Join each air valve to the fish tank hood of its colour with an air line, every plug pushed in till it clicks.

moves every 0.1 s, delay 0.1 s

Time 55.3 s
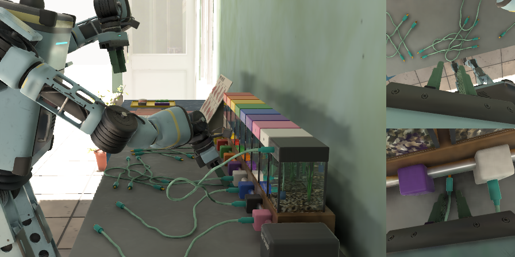C511 R526610629550587505510500400022e450556566 L440528669519598492460500408030e428482751

R502501488
R501500492
hold
hold
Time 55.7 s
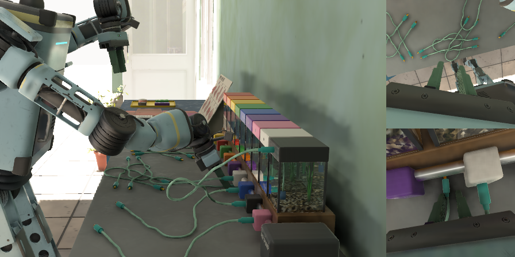C511 R527611625550587505510500400022e449556563 L440528669519598492460500408030e428482751

hold
hold
R504501503500502502500
R509501506500503503500
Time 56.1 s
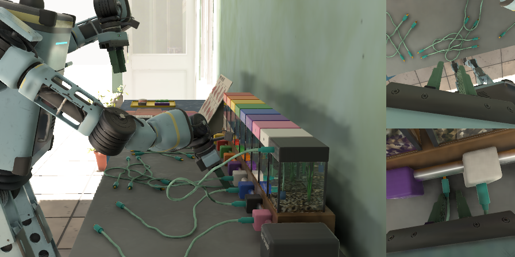C511 R527611625549587505509501400022e450556565 L440528669519598492460500408030e428482751

R514501505499503502500
R513500504
R508500501500500500500
hold
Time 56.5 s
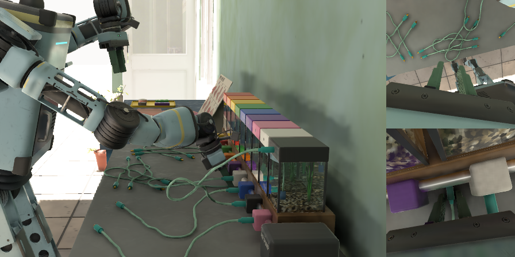C511 R532611627547588503506500400022e451553571 L440528669519598492460500408030e428482751

hold
hold
R500500500500500500478
hold
